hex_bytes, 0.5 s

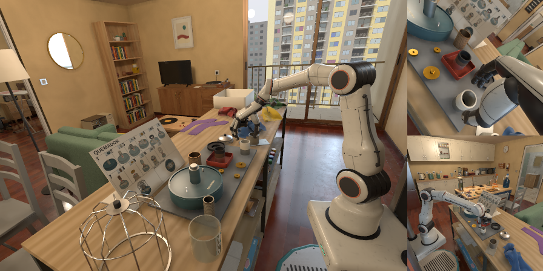R 199 481 1046, 0 100 0, -100 0 6, 76, tips 21 17 177, 33 115 178, 9 115 178, -14 57 94, -30 55 84. Camera 1426, -3 40 92, 100 8 0

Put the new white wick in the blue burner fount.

7D984396480080080089B80385D8008007968007FF79D800800800800800800800
